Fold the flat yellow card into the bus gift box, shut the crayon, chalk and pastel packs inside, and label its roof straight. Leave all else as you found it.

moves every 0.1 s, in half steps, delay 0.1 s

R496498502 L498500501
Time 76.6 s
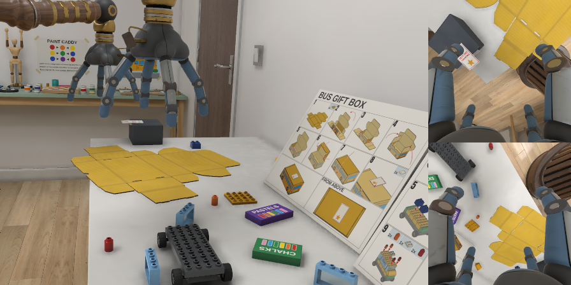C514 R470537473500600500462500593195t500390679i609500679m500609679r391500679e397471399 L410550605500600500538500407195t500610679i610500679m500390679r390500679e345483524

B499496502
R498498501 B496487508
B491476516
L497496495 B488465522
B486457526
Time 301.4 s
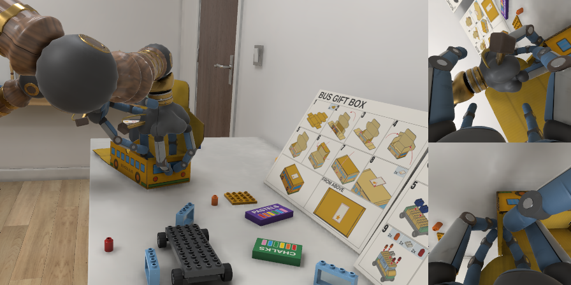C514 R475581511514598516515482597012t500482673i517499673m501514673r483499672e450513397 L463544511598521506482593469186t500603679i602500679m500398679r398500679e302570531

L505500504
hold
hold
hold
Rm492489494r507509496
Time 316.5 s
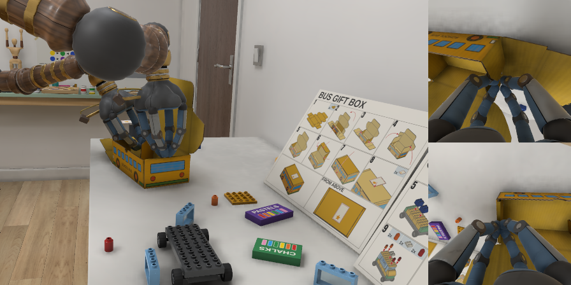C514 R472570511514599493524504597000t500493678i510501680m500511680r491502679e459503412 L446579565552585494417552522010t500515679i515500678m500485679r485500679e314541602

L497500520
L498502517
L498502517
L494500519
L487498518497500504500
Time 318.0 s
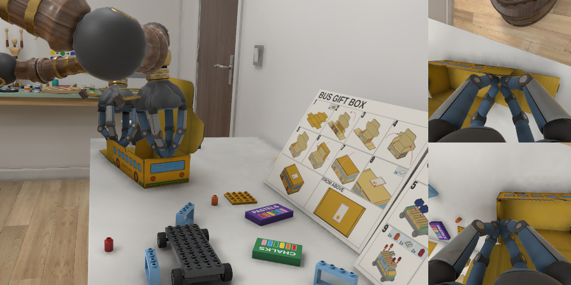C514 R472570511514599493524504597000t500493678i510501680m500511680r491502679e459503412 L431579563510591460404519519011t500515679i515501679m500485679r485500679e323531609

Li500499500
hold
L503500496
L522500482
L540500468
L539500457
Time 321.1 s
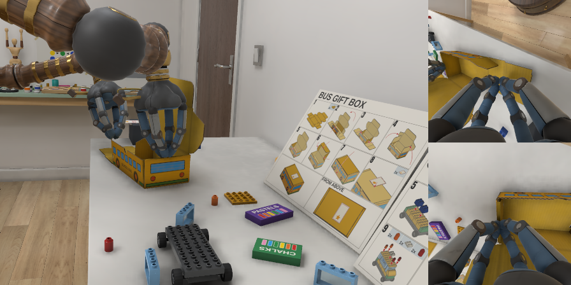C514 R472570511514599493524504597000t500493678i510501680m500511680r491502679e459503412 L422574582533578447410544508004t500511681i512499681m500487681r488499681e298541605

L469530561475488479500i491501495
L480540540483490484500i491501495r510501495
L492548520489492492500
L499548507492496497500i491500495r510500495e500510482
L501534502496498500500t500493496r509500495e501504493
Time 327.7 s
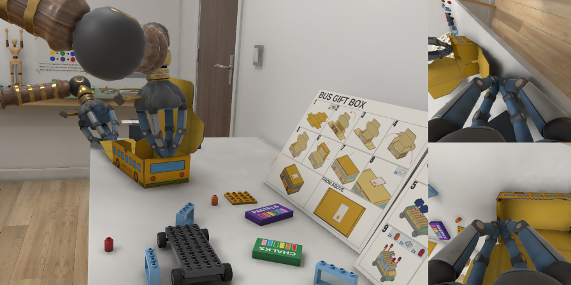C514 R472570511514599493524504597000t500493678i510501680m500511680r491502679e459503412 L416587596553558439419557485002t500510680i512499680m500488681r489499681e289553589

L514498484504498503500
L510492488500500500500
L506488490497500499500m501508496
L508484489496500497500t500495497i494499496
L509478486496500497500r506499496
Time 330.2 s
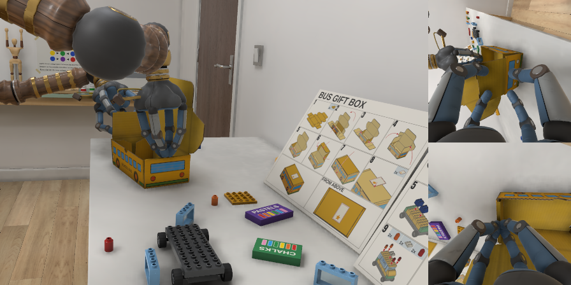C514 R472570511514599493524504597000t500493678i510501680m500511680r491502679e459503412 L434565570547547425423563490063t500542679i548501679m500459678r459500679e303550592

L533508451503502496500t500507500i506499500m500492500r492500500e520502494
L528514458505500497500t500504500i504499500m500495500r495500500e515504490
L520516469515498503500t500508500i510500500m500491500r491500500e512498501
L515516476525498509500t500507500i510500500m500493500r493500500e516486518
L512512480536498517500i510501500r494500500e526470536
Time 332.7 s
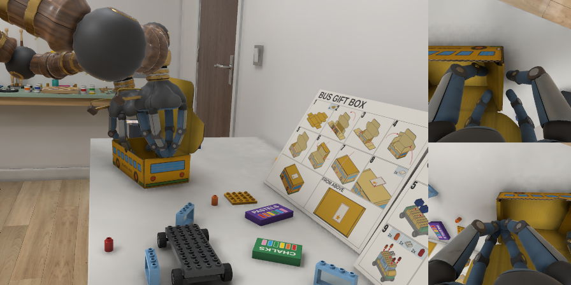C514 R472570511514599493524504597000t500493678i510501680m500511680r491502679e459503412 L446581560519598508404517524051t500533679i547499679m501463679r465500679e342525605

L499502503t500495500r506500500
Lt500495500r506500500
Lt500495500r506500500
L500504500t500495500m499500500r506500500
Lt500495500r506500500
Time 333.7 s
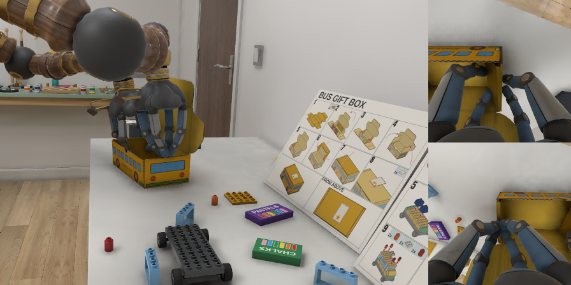C514 R472570511514599493524504597000t500493678i510501680m500511680r491502679e459503412 L445581561519598508404517524038t500519680i547499679m501462679r480500680e342525605

L499504503t500485490i474501490m499525489r523500485
L499504503i479500492r520499488
L496504502i488502495m498518491r516497490
L496506502500500500500t500487493i490505496m496518491r516496490
Lt500486492i487506495m495522489r519496488
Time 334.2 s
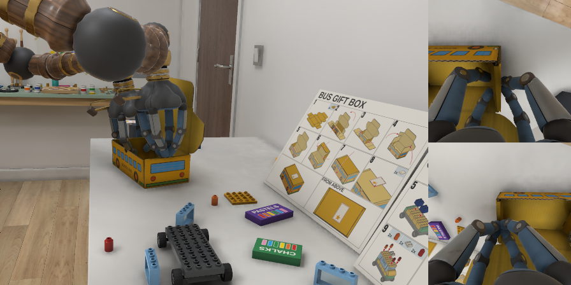C514 R472570511514599493524504597000t500493678i510502680m500511680r491502679e459503412 L445582561520598508405518524026t500515676i534496675m503469677r487502676e341525605

L498506501t500484490i483507493m495525486r522496485
Lm494525486r522495485
L500504500i483508493
L501502497
L501500497
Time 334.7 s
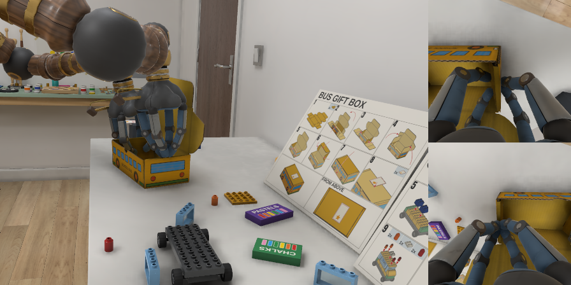C514 R472570511514599493524503597000t500493678i510502680m500511680r491502679e459503412 L445582561520598507405518524024t500514676i533497675m503470676r488502675e340526605

L502498495i486507494m493523488r521494486
Li490504495m494518490r521495485
Li496501498m495513493r521497485
hold
hold
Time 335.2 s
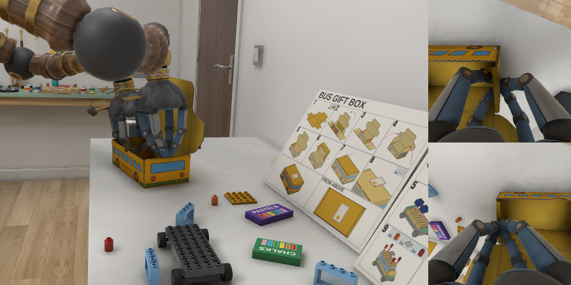C514 R472570511514599493524504597000t500493678i510501680m500511680r491502679e459503412 L445582562520598508404517524013t500511674i525502672m501478673r489500674e341525605

hold
R498520501 Lt499487491i497501499m494513493r522498485
R498508501t500520486i467499476m500466475r533498476 L502500495
R498494501t500496500i493499494m500492493r507498494 L500500496
R495478498504500498500t500453509i545499507m500544506r456498507 L496500497t499487491m493513493r522499484
R486466490510502497500t500413503i586499502m500585502r414499502 L496500500t500489492i494501497m491514491r523499483
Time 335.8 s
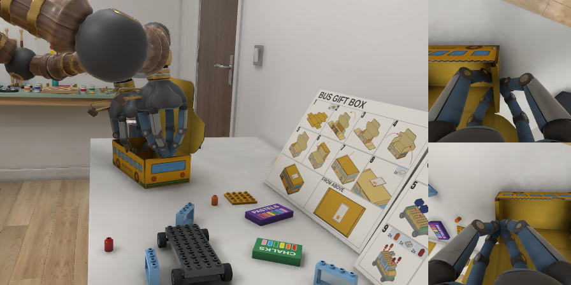C514 R472569511513599493524504597000t500491679i510501680m500511680r490501680e459503412 L446582561519598508405517524013t500511674i526502673m501478673r490500674e341526605

R476464483519504497500t500418499i580500502m500580502r419500502
R474468480521506498500t500454494 Lt500489493r522499484
R476470481521506498500t500479494i526500493m500526493r473500493e479516443 Lm490514492r521499485
R476472483522506500500e477516442
R472474485524506499500t500494498 Li495501498
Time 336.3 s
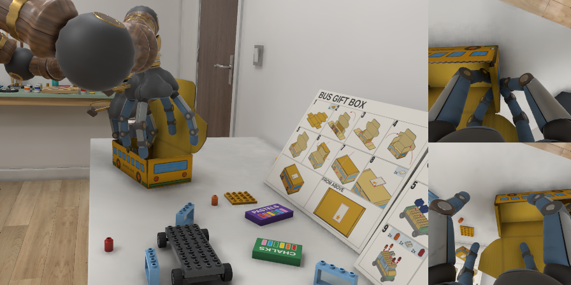C514 R467560508516598508528487595173t500402681i594500682m500594682r406500682e455506399 L445582561520598508405517524012t500511674i526501673m501478673r490500674e341526605

R470476486528508497500
R468476490530508498500r499500499 Lm490514492
R465478493537510497500t500501500 Lm489514491
R462480497541510497500
R460480501543510496500
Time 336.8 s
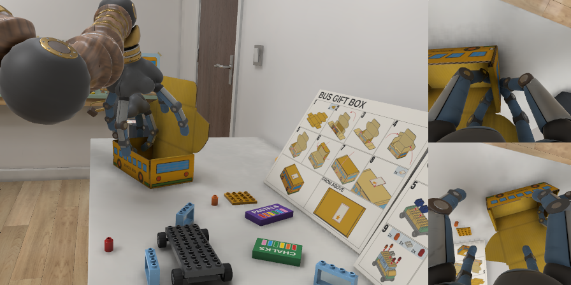C514 R459553505521592535534460585187t500396679i602500679m500602679r397500679e441517381 L445582561520598508405517524012t500510674i526500673m500478673r490500674e341526605

R459480503543512496500
R459480503543512496500e394558445
R459482503545512495500e401532436 Li496501498m488514491
R461484507545512495500e401524441
R462484513543510496500e411518451
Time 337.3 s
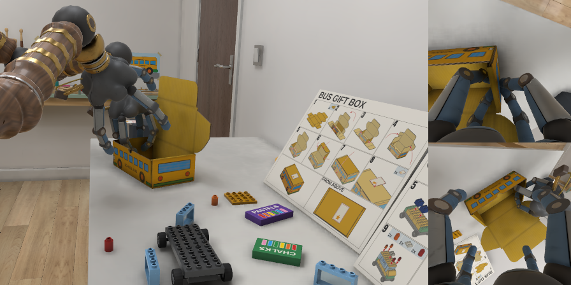C514 R449547507530569566540428557186t500397679i603500679m500602679r397500679e413534364 L445582561520598508405517524012t500510674i526500673m500478673r490501674e341526605

R462488527541510497500e432514470 Li496502498
R464494539537510497500e449522493
R469498557534508496500e461536520 Li496503498r522498484
R472502571532506497500e472546542
R475504578528506497500e486546555
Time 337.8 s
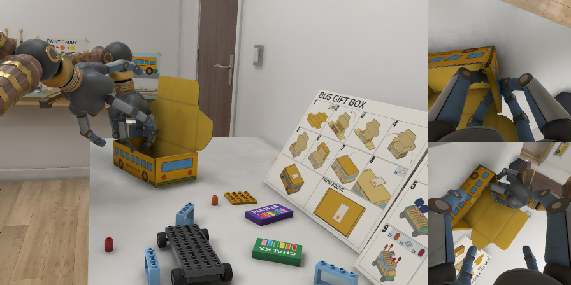C514 R440543517540539583541411522186t500397679i603500679m500602679r397500679e394541359 L445582561519598508405517524012t500510674i527499673m499478673r490501674e341525605

R481506580523506497500e501542563
R491508577517504498500e524532564
R504508572509502500500e529528568
R515508567e522528572
R519506562e516526570
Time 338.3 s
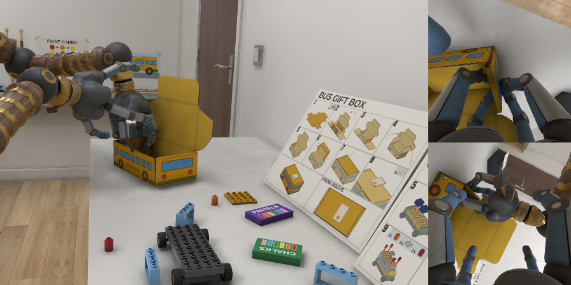C514 R437544539545521587540408502186t500397679i603500679m500602679r397500679e395552377 L445582561519598508405517524012t500510674i527499673m499478673r490501674e341526605

R515506551500500500500e513520559 Lr522497484
R511504537e507514544
R508502520e505508527 Li496504499
Re504502512
R500500500 Lr522497483
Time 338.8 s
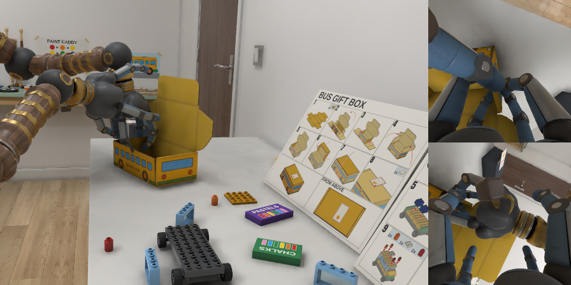C514 R441545551545521587540408502186t500397679i603500679m500602679r397500679e397557390 L445582561520598508405517524012t500510674i527499673m499478673r490501674e341526605

Li496504498
hold
hold
R503504496500498500500 Lm489513492
R505508493500494500500
R506506490500492500500
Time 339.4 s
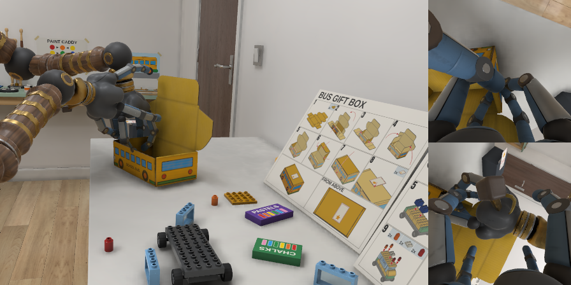C514 R442545551544521587540408502186t500397679i603500679m500602679r397500679e398557390 L445582561519598508405517524012t500510674i527499673m499478673r489501674e341526605

R506502490500490500500
R505502493
R501504497
R498508501 Lr523496483
R498512501 Li496505499
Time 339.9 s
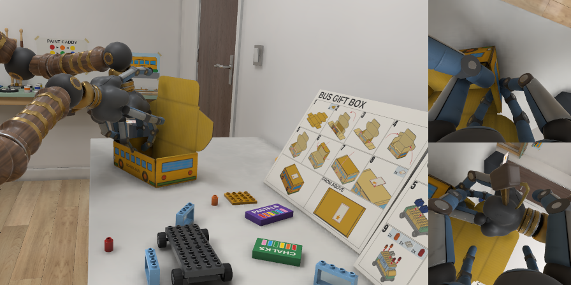C514 R443547550539521590540408504186t500397679i603500679m500602679r397500679e403552385 L445582561519598508404517524012t500510674i527499673m499478673r489501674e341526605

R499518498
R499524498
R499526498t500493498 Li496505498
R500528500t500488497
R503530501500500496500t500482496
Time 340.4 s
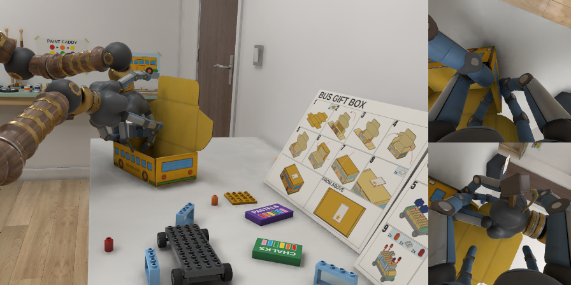C514 R442550549538522590541409504173t500410681i603500679m500602679r397500679e402552384 L445582561519598508404517524012t500510674i527499673m499478673r489500674e341526605

R504532500t500477495
R505534502t500471494
R505534502t500466493 Lm488514491
Rt500460491
R506528503t500455489
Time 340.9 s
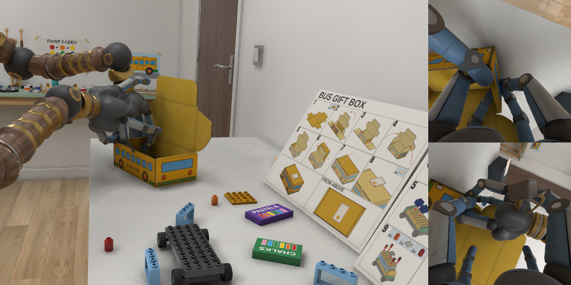C514 R442553548537521590542410504163t500419682i603500679m500602679r397500679e401552383 L445582561519598509404517524012t500510673i527499674m499477674r489500674e341526605

Rt500451486
Rt500449484
Rt500447483 Lm489515490
Rt500446481
Rt500444480 Lt500492495i496504498m496511493r518497488
Lt500497498i499501499m497504498r506499496
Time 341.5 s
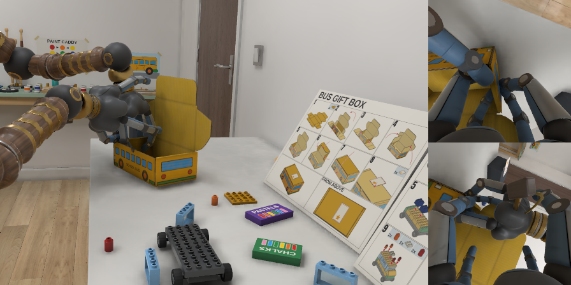C514 R442552548537521591543410503167t500416682i603500679m500602679r397500679e401552383 L445582562519598509404517524012t500510673i527499674m499478674r489500674e341526605

Lt500501500i501500500m500499500r499500500
Lt500501500i501500500r499500500
Rt500446480 L500498500t500502500i502501500m499498500r499500500
Lt500502499i503501500m499498500r498500500
Rt500446480 Lt500508500i508501501m499492501r492499500
Rt500445479 Lt500517502i516500503m500484503r476499502
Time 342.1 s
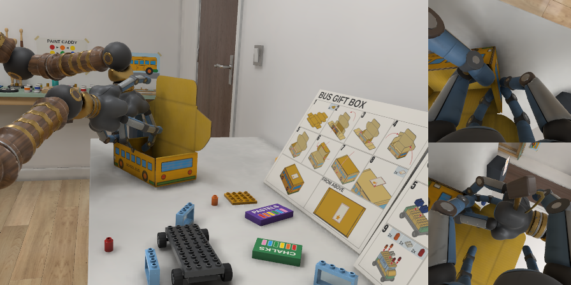C514 R442552548537520591543410503167t500415682i603500679m500602679r397500679e401552383 L445582561520598508405517524019t500514674i530499674m499475674r486501674e341526605

Lt500522504i521500504m501479504r468499503
Lt500520504i520500504m501484503r478500504
Lt500513502i518501503m501492502r490500502
Rt500444479 Lt500507501i516502502m501499501r498500502
L496500497i514503502m500502501r500500501
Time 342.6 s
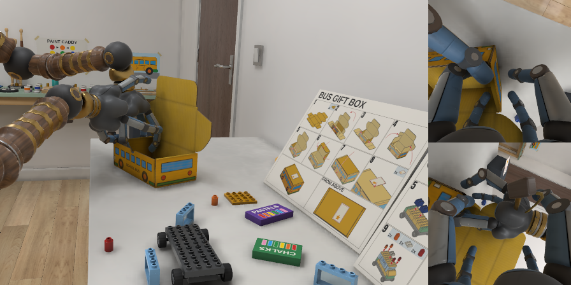C514 R442552548537521591543410503168t500415681i603500679m500602679r397500679e401552383 L446582562520598508404517524066t500540678i551498678m500454678r458500678e341526605

Li511503501m500504501
Lm500503500
L498498496
Li505502500
Li504502499
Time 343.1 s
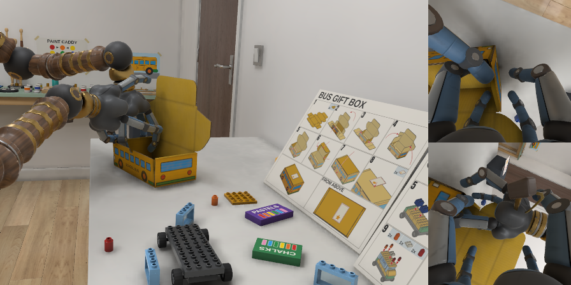C514 R442552548537520591543410503169t500414682i603500679m500602679r397500679e401552383 L446582562519598508404517524065t500542679i559500680m500458679r458500679e341526605

Li503502499
Li502502499
Li502502500
Li502502500
Li501502500
R503534505 L497500499t500498500i500501500m500502500r503500500
R503516505 Lt500497500i493500500m500504500r504500500
R504494507 Li489500500
R501478506 Li489500500
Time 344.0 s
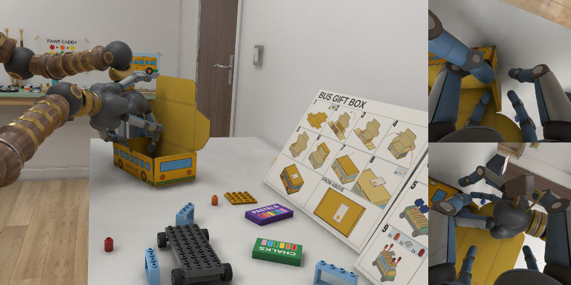C514 R443550549538520590542409503176t500406681i603500679m500602679r397500679e402552383 L445582561519598508404517524060t500540679i553500679m500460679r460500679e341526605

R494472497 Li488500500
R481478456t500465482 Lt500498500i499500500m500503499r503500499
R476486411t500476486 Lt500494498i496500498m499507497r508500497
R473490392t500486492 Lt500492497i494500497m499511496r511500496
R477488399t500515508 Lt500502501i495500501m500497501r497500501
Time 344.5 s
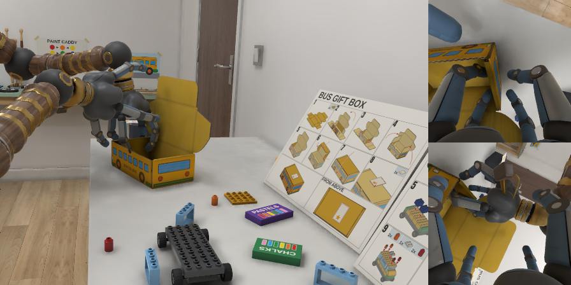C514 R440543537539520590540408504195t500363663i603500679m500602679r397500679e401548375 L445582562520598508405517524050t500535678i542500678m500466677r466500677e341526605

R485492438t500530515
R492498477t500529513 Li500500502m500492503
R496500497t500518507
hold
hold
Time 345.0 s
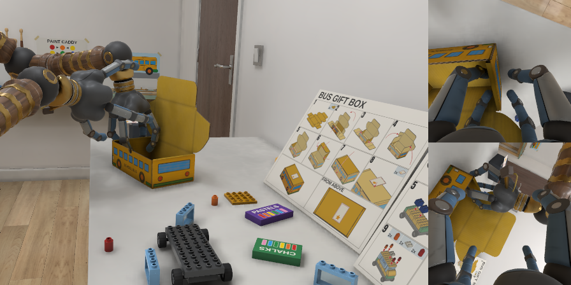C514 R438542525539521590540408504187t500395679i603500679m500602679r397500679e396541360 L446582561520598508405517524057t500539679i539500679m500462679r462500679e341525605

Rt500501500
hold
R497500499
L496500500
hold
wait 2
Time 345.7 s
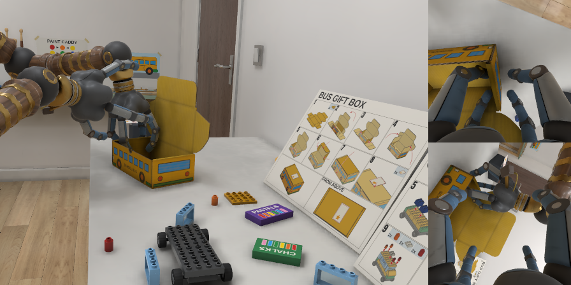C514 R438541525539521590539408504185t500397679i603500679m500602679r397500679e396540360 L445582561520598508405517524057t500539679i539500679m500462679r462500679e340526605

R528508467488512515500t500505500i495500500m500495500r506500500 L494496497t500497499i497500499m500503499r503500499
R556514435475524531500t500511500i489500500m500489500r512500500e548454475 L491490491501498502500t500494498i492500497m500507497r507500497
R564516424471526535500t500511500i489500500m500489500r512500500e562442477 L493478490502496508500t500499500i499500500m500501500r501500500
R568518424470526534500t500508500i489500500m500489500r512500500 L493464490505492513500t500496499i493500498m500506498r506500498
R569518425470526534500t500505500i489500500m500489500r512500500 L494452489507490517500t500500501i501500502m500498502r498500502
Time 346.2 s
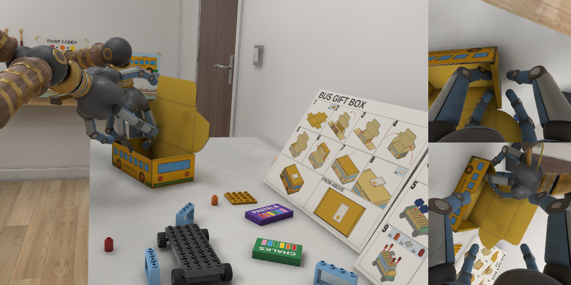C514 R450546511545545577560420511164t500408679i592500679m500592679r409500679e404532355 L444578560516598510403513522050t500535678i534500678m500465678r465500678e342525605

R571518429470526534500t500504500i489500500m500489500r512500500 L493446490505488518500t500496500i497500501m500502501r502500501e561446500
R575518436472526533500t500506500i489500500m500489500r512500500 L494450492504490516500t500497501i498500502m500501502r501500502e557430511
R579518440474524532500t500507500i489500500m500488500r512500500 L495462494505494513500t500496500i496500500m500504500r504500500e546436510
R584518445475522529500t500509500i488500500m500488500r512500500 L495480496502496508500t500496500i495500500m500505500r505500500e529464503
R589520449476522528500t500509500i488500500m500488500r512500500 Lt500495500i494500500m500505500r505500500e510486502
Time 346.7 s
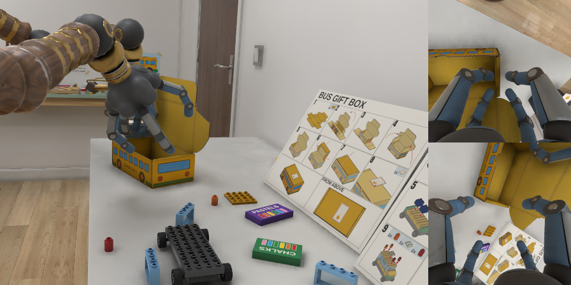C514 R472552492541575552584447512138t500417679i576500679m500575679r427500679e421517354 L442566557501599515401499514043t500530679i531500679m500468679r468500679e356511606

R593520454475522526500t500509500i488500500m500488500r512500500 Lt500496500i495500500m500505500r505500500
R594520455475522526500t500509500i488500500m500489500r505500500e567446537 Lt500496500i494500500m500505500r505500500e505484506
R593520454477522525500t500509500i495500500m500495500r505500500e564448541 L498502501t500496500i494500500m500505500r505500500e506478508
R593520454477520525500t500511500i495500500m500496500r504500500e561454547 L498502501t500496500i494500500m500505500r505500500e506480508
R593522458479518525500t500507500i499500500m500499500r501500500e558462555 L496504502t500496500i494500499m500505500r505500500e504490503
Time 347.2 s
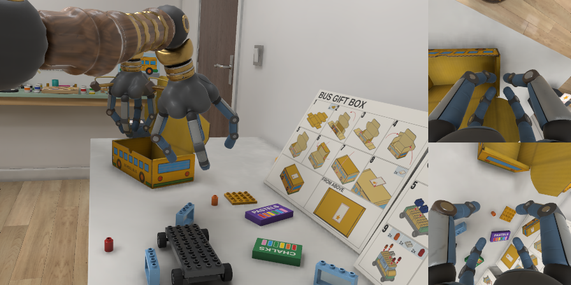C514 R498559477525593526596473502110t500431679i561500679m500561679r438500679e438502362 L442566557500599515401498514029t500524679i522500679m500475679r475500679e358506607

R594526464480518522500t500505499i489500498m500489498r510500498e557466565 L496506500t500496500i494500499m500505500r506500500
R594530469481518519500t500502500i499500500m500499500r501500500e555472575 L497508499t500496500i494500500m500505500r506500500
R594534473482516518500t500503500i497500500m500497500r503500500e552478583 L498512501t500495500i495500500m500506500r506500500
R589534476484514517500t500510498i491500498m500491498r510500498 L498516501t500495500i495500500m500506500r506500500
R585534481485512515500t500503500i503500500m500502500r498500500 L496520502t500495500i494500499m500506499r506500499
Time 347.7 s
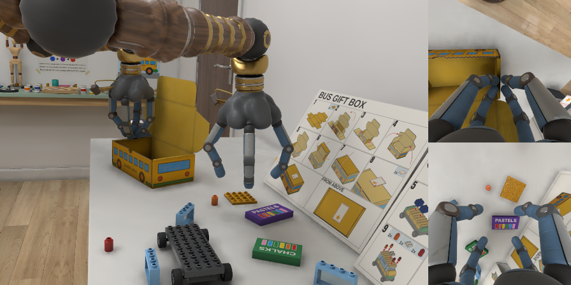C514 R524569467506600506599495489097t500439679i556500679m500556679r444500678e453493379 L442569557500599515401498514015t500517679i515500679m500483679r483500679e357506608

R559524487489510508500r496500501 L496522502t500495500i501500500m500506499r506500499
R522510495 L496528502t500499500m500506500r501500500
L496536502m500506500
Ri501500500 L496542502t500501499m500506499
L496544502t500493497i496499499m500510494r509500496
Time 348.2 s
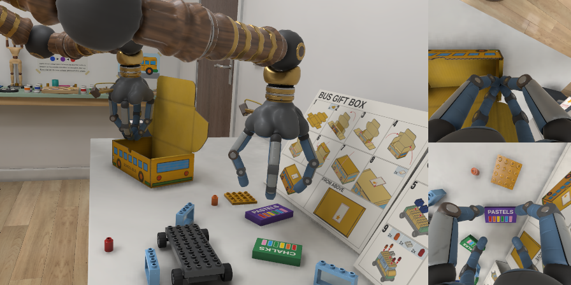C514 R534572465500600500599500484096t500442679i559500679m500558679r442500679e459491393 L442570557501599516401499513006t500514679i511501676m500488681r486500679e357507607

Lt500485491i485499491m500521485r521499488
R501500502 L495538503t500477486i475498483m500531476r531499479
L495532503t500477485i474499482m499532476r532499478
L495524503
L495514503
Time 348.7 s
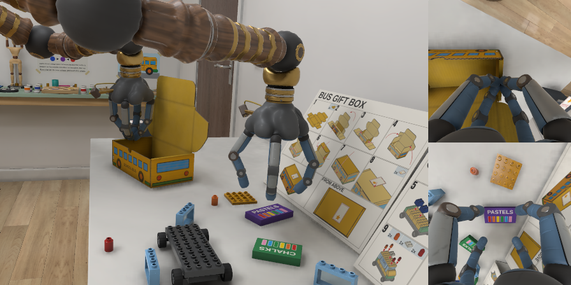C514 R534573465500600500599500484096t500442679i559500679m500558679r442500679e459491394 L442570557501599516401498514004t500514679i511501676m502490679r487501678e357507607

L495502503
L495490503e504490503
L496476500e509470509
L496464500t500480488i476500485m498528480r525497483e514452513
L486454503499516498500t500486490i482500488m498522483r520497486e500452525
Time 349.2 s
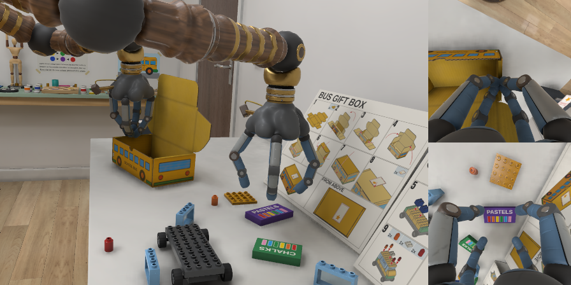C514 R535573465500600500599500484096t500442679i559500679m500558679r442500679e459491393 L442567558500599515401498514003t500512678i511500676m502490679r489503677e358504608

L474444507495538494500t500504497i502501497m500500494r498499497e473460539
L471444518492552493500t500522501i523501502m500474502r482499500e454468546
L476450528492558493500t500525502m501472501r475499502e449472545
L485458535492558493500t500521503i526500505m500475503r473499505e447476541
L491460539492556493500t500510500r482500503e446476539
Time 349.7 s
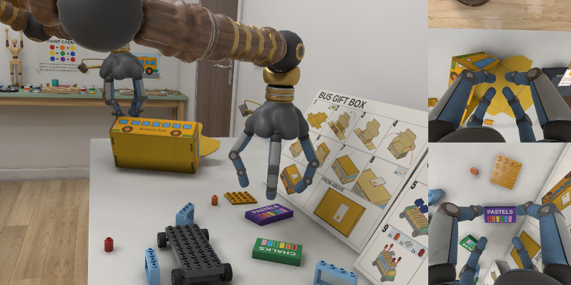C514 R534573465500600500599500484096t500442679i559500679m500558679r442500679e459491393 L437553562511599508416505553044t500533679i528500677m500469679r473500676e349493619

L492462540494556492500t500504500e446480535
L490460541494556492500m500498500r497500500e448484530
L490460541492556493500e450486526
L491462539492554493500e456484523
L492474529495540494500e472486515
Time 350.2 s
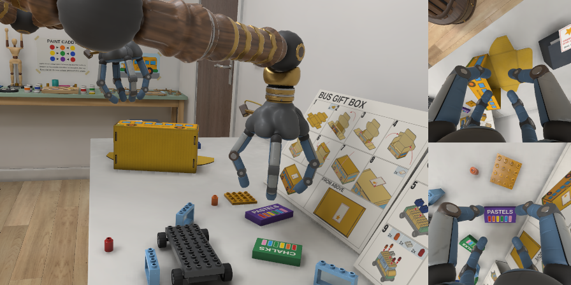C514 R535573465500600500599500484096t500442679i559500679m500558679r442500679e459491393 L436543572518598493456515589059t500539679i539500679m500461679r461500679e334487629

L497486515498520496500e489494506
hold
hold
L497502499498496501500
L496512500490482514500t500502500i502500500m500498500r498500500
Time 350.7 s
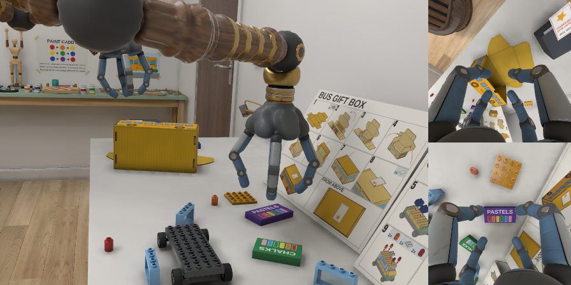C514 R535573465500600500599500484096t500442679i559500679m500558679r442500679e459491393 L435540575519597488469517593059t500539679i540500679m500461679r461500679e330485631

L498524501483464527500
L500528500479458533500
L497528499479458533500
L497528499478458532500
L497528499478458532500e527520482
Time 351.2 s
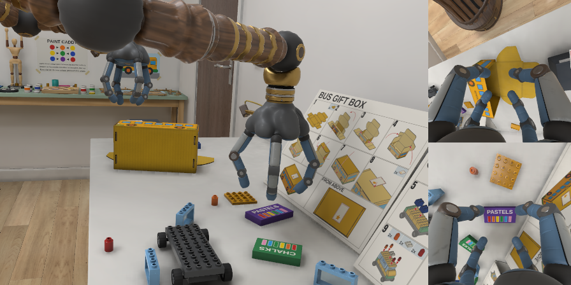C514 R535573465500600500599500484096t500442679i559500679m500558679r442500679e459491393 L435547574499597474434519573062t500541679i541500679m500459679r459500679e336490627

L496530502479458533500
L496530502479458533500
L496530502478456532500
L496530500478458532500
L496530500478458532500e507530483
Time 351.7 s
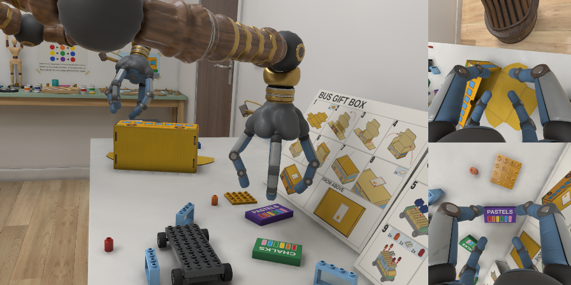C514 R535573465500600500599500484096t500442679i559500679m500558679r442500679e459491393 L434555574485586450407505536063t500541679i541500679m500459679r459500679e340498623

L496530500478458532500e505528484
L495530498478458532500
L494532497478458532500
L494534492479458533500
L494536485479458533500
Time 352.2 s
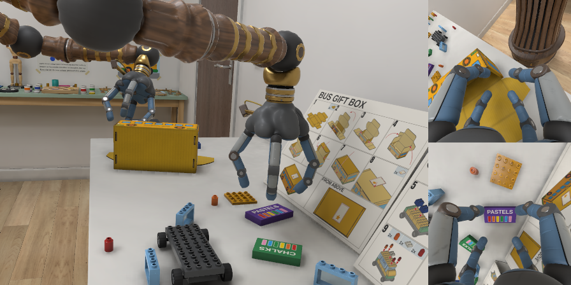C514 R535573465500600500599500484096t500442679i559500679m500558679r442500679e459491393 L433563572486567428403477498063t500541679i541500679m500459679r459500679e339508618

L494540480480458531500e479546482
L494540476480458531500e473548483
L494538476480458531500e469550480
L492536477481462528500e468548478
L494522485486476516500e481530485
